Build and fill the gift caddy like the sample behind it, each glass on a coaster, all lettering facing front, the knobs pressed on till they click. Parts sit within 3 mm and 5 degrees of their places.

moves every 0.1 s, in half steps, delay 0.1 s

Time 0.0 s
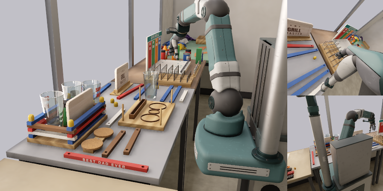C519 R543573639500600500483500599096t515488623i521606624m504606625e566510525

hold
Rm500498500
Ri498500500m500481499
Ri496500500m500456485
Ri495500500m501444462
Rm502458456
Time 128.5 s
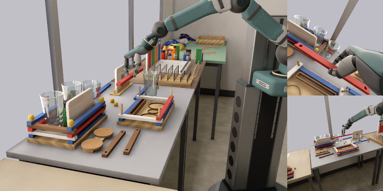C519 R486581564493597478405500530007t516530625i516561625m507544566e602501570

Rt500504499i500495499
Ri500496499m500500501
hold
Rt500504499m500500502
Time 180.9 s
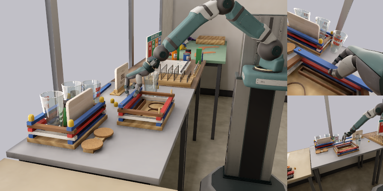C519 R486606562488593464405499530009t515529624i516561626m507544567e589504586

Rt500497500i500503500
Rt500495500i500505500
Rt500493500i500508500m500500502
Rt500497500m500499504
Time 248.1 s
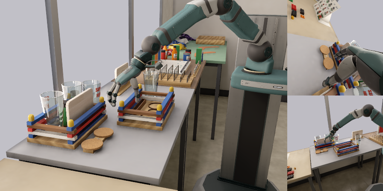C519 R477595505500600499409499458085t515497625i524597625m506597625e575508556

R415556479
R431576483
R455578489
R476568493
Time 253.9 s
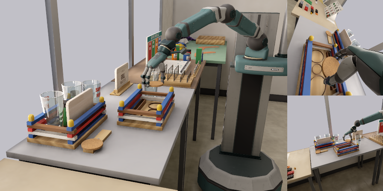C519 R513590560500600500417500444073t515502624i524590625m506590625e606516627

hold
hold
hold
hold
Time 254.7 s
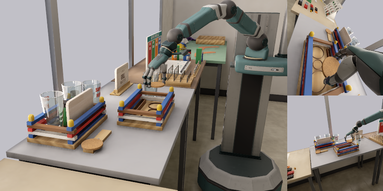C519 R516594568499600500416499446073t515502624i524590625m506590625e608509631

R509522525
hold
hold
Rt501507500i499497500
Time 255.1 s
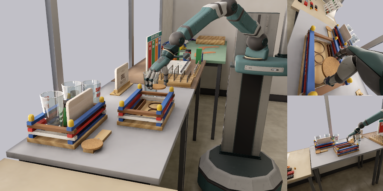C519 R517597571499600501416499446073t515502624i524590625m506590625e609508632

R498502501
R498506501
R498514501501502497500
R500524500
R500532500
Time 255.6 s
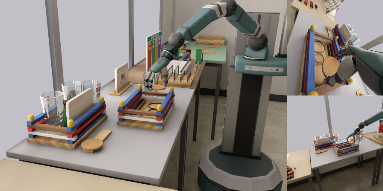C519 R517600571500600501415501447073t516503624i524590625m506590626e607510632

R500544500
R501558502
R500562500
R500560500
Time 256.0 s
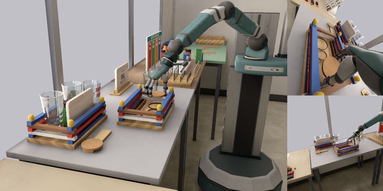C519 R517611572500600501415501447073t516503624i524591625m506590626e605515630

R500548500
R500536500
R500522500
R500508500t500505501m500498500
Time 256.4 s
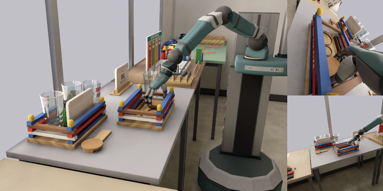C519 R517619571500600501415500447073t516503624i524590625m506590625e603519629

Rt500502500i500499500m500499500
Rt500499500i500501500m500501500
Rt500497500i500504500m500503500
Rt500495500i500505500m500505500
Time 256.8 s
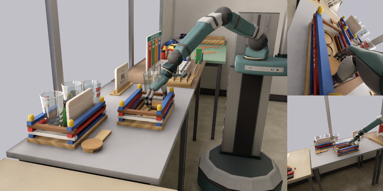C519 R517619572500600501415500447076t515501624i524592625m506592625e603519629

R500502500t500495500i500506500m500506500
Rt500497500i500503500m500505500
Rt500499500i500501500m500502500
Rt500501500i500499500
R498496497m500499500
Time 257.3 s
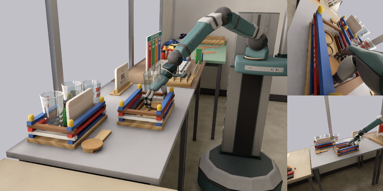C519 R517620572500600501415500447086t515496624i524597625m506597625e603520629

R497488495
R498468497
R499448498
R500432500
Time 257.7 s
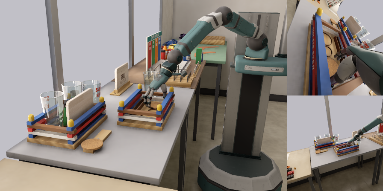C519 R516613571500600501415500447085t515497624i524596625m506597625e604517629

R500426500
R500434500
R500450500
R500474500
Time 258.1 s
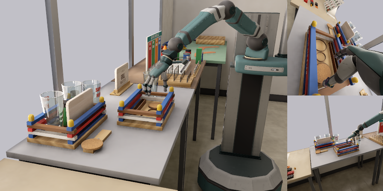C519 R516599571500600501415500447085t515497624i524596625m506597625e607510631

R500492500
hold
hold
R490488494t500498500i500502500m500502500
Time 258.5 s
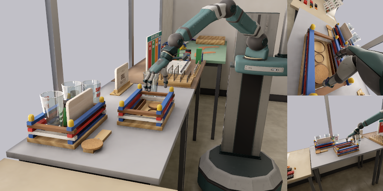C519 R516598571500600501415500447085t515497624i524596625m506597625e607510631

R478476485
R460474474
R449476467498502501500
R456482470
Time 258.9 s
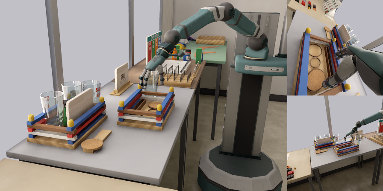C519 R508593566500600500415500447088t515495624i524598625m506598625e604518629

R468486479
R482492489
hold
hold
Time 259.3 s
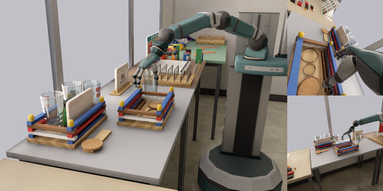C519 R504591563500600500415500447088t515495624i524598625m506598625e601525627

hold
B502500500
B508500499
B518500497
B527500495
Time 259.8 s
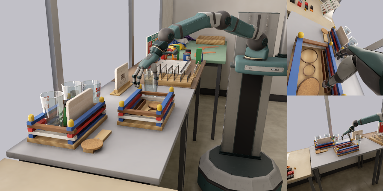C519 R503591561500600500415500447088t515495624i524598625m506598625e600524624

B536500494
B544500493
B551500491
B556499490
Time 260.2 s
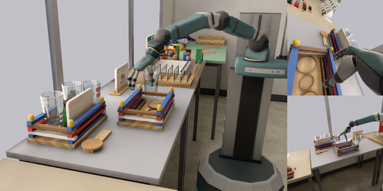C519 R496591548500600500414500449088t515495624i524598625m506598625e593524608

B561499489
B565499491
B568499491
B569499490
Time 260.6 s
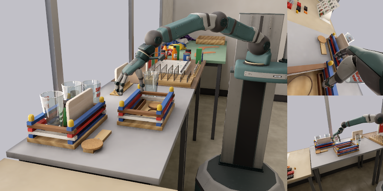C519 R482591525500600500412500452088t515495624i524598625m506598625e583524584

B569499490
B567499490
B565499490
B561500491
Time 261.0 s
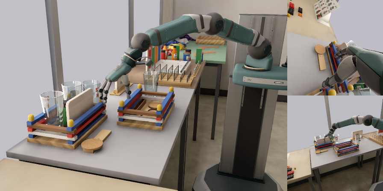C519 R470591506500600500411500455088t515495624i524598625m506598625e571524558

B556500492
B549500492
B542500492
B535500494
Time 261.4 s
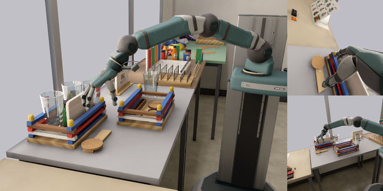C519 R459591488500600500410500457088t515495624i524598625m506598625e561524540

B526500495
B517500497
hold
hold
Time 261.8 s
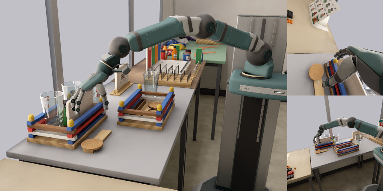C519 R453591480500600500409500458088t515495624i524598625m506598625e558524533

hold
hold
hold
R501528493
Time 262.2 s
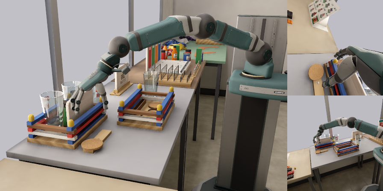C519 R454591481500600500409500458088t515495624i524598625m506598625e558524533

R501558486500498500500
R499584482
R500592484
R501580490
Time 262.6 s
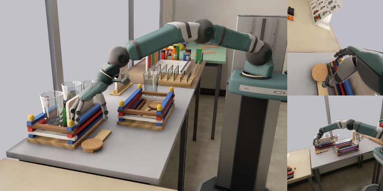C519 R454605478500600500410500457088t515495624i524598625m506598625e555533531

R500556496
R502530499500500500500
R500510500
hold
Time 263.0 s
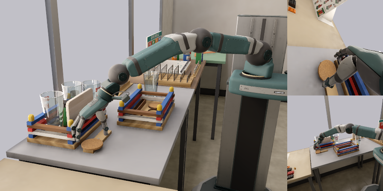C519 R454615477500600500410500457088t515495624i524598625m506598625e555538530

hold
hold
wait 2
R500498500
hold
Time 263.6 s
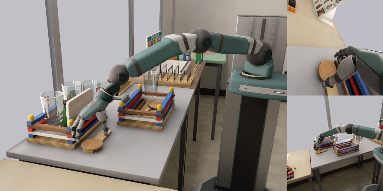C519 R454615477500600500410500457088t515495624i524598625m506598625e554538530

hold
hold
R501516502
R504532503
R504536503501498502500
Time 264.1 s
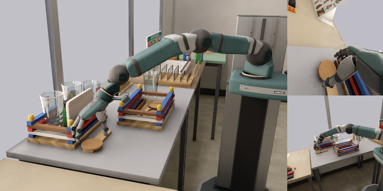C519 R454618477500600500410500457088t515495624i524598625m506598625e554539530

R501528502t500506500i500494500m500495500
R500516500500500500500
R500506500t500506500i500494500
R500502500t500505500i500494500m500495500
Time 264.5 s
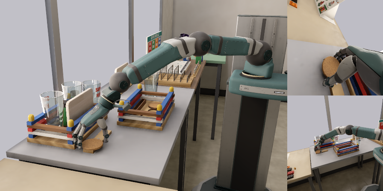C519 R454623477500600500410500456079t516500624i524593625m506594625e554541530

Rt500506500i500494500m500495500
Rt500501500i500499500m500495500
Rt500501500i500498500m501500500
Rt500506501i500497501m500499500
Rt500510501i500495501m500498500
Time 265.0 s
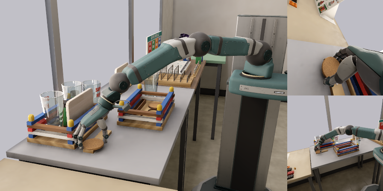C519 R454623478500600500410500456075t515501624i524591625m506591625e554542530

R500494500
R503472501t500508500m500497500
R508446507
R529430523500502500500
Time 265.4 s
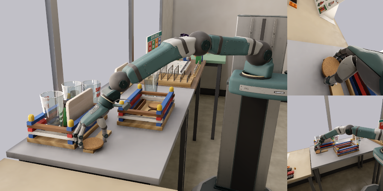C519 R454619478500600500410500456073t515503624i524591626m506591626e555536530

R551430538
R569440551500502500500
R577454556500502500500
R581466558501504497500
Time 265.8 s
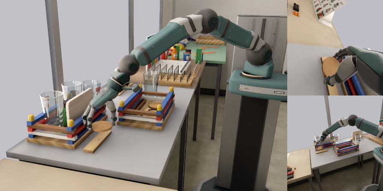C519 R468604488498600499409498458073t515503624i524591626m506591626e564510536

R583472559
R585474558501502497500
R581476555502502499500
R567482545501502497500
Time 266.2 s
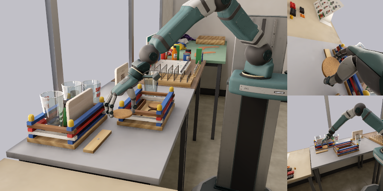C519 R484599499499600500408499460073t515503624i524591626m506591626e577493543

R548488533501502497500
R526494518
hold
Rt502507501i499495500
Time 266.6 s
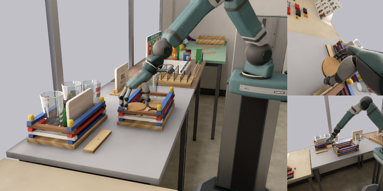C519 R493596505499600500408499461073t515503624i524591626m506591626e582488546

hold
hold
hold
B496500500
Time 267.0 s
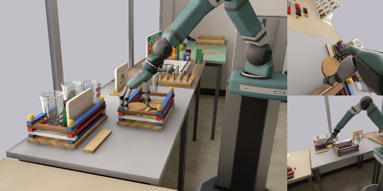C519 R493596505500600500408500461073t516503625i524590625m506590626e582489546

Rt500508500 B484500500
B469500499
B456500499
B448500499
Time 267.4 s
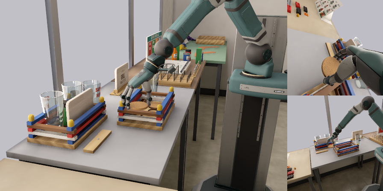C519 R498597516500600500408500461073t516503625i524590625m506591626e586489557

B447500500
B452500500
B463500500
B477500500
